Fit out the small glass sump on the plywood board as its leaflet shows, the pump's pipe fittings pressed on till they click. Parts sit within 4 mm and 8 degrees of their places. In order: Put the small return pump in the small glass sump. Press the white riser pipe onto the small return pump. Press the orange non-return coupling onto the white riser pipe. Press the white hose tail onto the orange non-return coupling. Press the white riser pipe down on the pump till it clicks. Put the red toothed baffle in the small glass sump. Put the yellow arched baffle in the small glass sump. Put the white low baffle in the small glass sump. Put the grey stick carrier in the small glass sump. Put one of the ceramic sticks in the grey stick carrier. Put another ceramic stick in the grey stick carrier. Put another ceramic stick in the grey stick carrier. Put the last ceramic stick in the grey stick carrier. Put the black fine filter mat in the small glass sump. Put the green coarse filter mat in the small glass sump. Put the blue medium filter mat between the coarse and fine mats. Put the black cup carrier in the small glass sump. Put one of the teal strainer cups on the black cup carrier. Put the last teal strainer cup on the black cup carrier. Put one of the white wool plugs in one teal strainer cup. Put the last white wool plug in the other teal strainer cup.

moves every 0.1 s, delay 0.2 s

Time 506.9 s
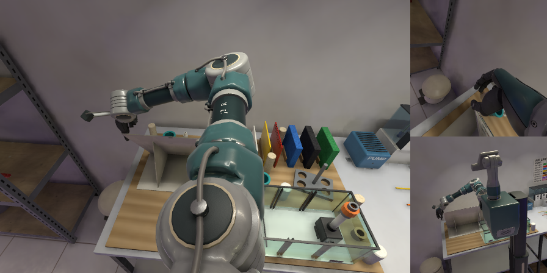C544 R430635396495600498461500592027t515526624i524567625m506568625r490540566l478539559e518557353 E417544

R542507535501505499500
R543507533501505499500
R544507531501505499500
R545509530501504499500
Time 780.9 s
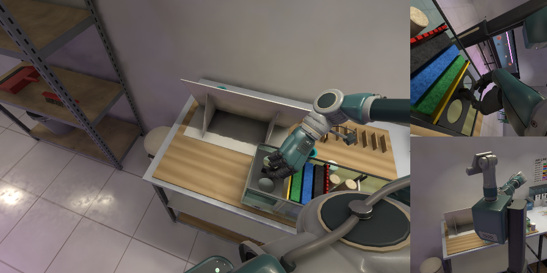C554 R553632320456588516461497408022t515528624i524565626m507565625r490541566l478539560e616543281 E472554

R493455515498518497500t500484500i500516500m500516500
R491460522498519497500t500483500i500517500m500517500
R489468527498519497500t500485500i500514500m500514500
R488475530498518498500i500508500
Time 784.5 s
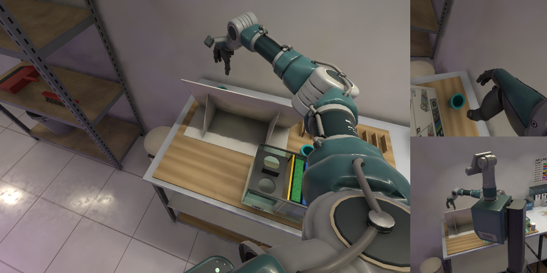C555 R520631427504600501472500596073t515503624i524590625m507590625r490541566l478539560e562579329 E472554

R500537499500512502500
R500531498500508501500
R500522498500505501500
R500513498
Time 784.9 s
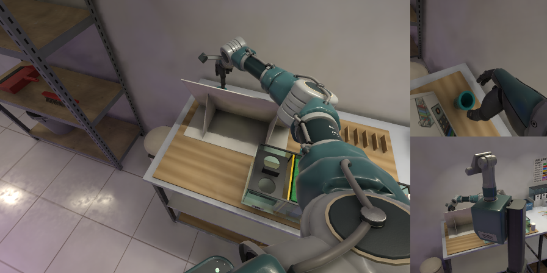C555 R520647428501600500490500599073t515503624i524590625m507590625r490541566l478539560e556585329 E472554

R499506498501501500500
R500502498
R500501497
Re499497502
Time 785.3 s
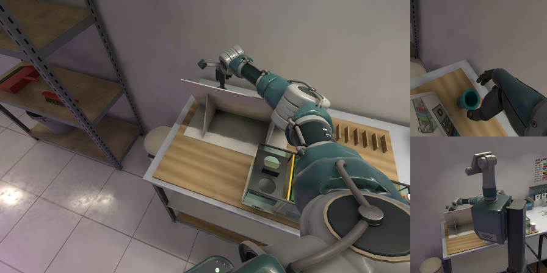C555 R520652428501600501492499600073t515503624i524590625m507590625r490541566l478539560e555587328 E472554

hold
hold
hold
hold
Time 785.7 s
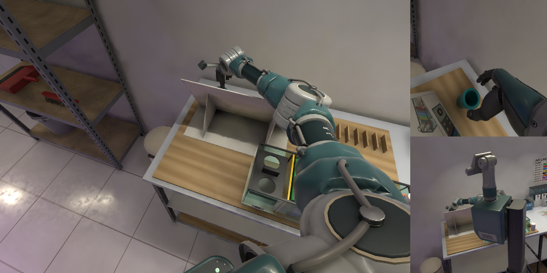C555 R520652428501600501492499600073t515503624i524590625m507590625r490541566l478539560e555586329 E472554

hold
hold
R499498497
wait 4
Re497496502
Re498492504
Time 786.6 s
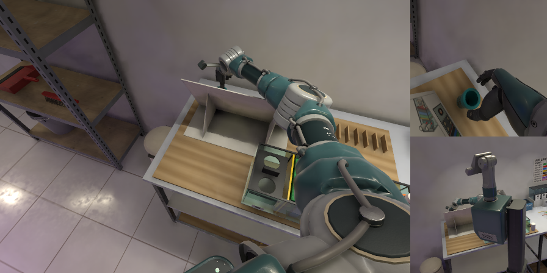C555 R520652428501600501492499600073t515503624i524590625m507590625r490541566l478539560e556586329 E472554

Re499490505
Re499490504
R500499497e498491504
R500499497e498493503
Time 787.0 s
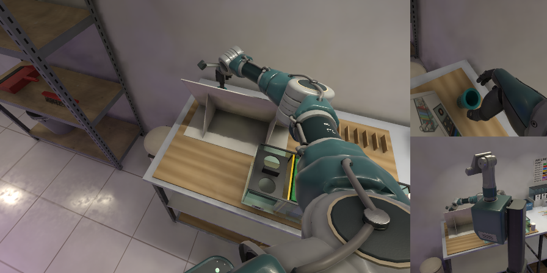C555 R520651428501600501492499600073t515503624i524590625m507590625r490541566l478539560e556582330 E472554

Re497499502
hold
hold
hold
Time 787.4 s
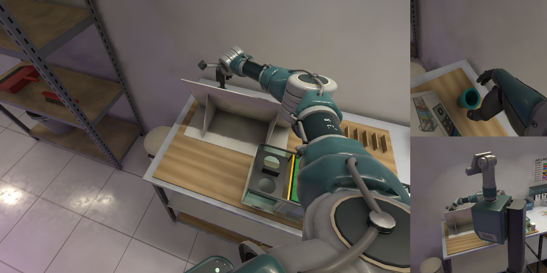C555 R520652428501600501492499600073t515503624i524590625m507590625r490541566l478539560e557580330 E472554

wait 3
R501505498
R502510498499500500500
R501513498
R500512498
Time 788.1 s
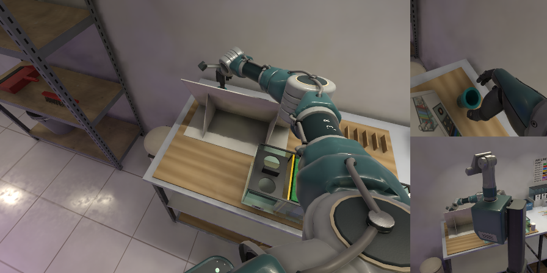C555 R520654428501600500492500600073t515503624i524590625m507590625r490541566l478539560e555581330 E472554

R500510498
R500506497
R500502497
hold
